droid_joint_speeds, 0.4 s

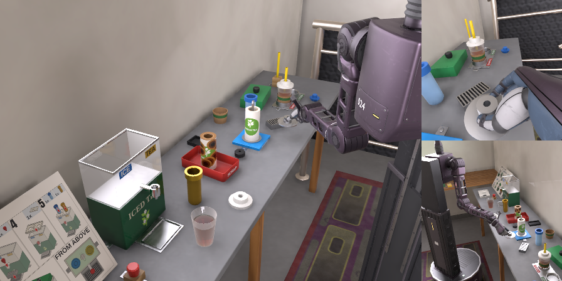R joints -9 5 89 81 2 -28 69, 41 -644 98, 50 -55 -67, -74 -67 1, 16, tips 13 19 104, 12 58 105, 5 37 53, -8 34 48, -18 34 44. Torso joints 763. Base. Camera 587 699 845, -14 -85 -51, -98 18 -2

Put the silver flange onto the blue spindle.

[-0.32, 0.09, -0.18, 0.71, 0.36, -0.71, 0.01, 0.99, 0.000, 0.000, 0.000, 0.000, 0.000, 0.000, 0.000, 0.000, 0.000, 0.000, 0.004, -0.004, -0.001, 0.002, -0.002, -0.001, 0.000, 0.000, 0.000]
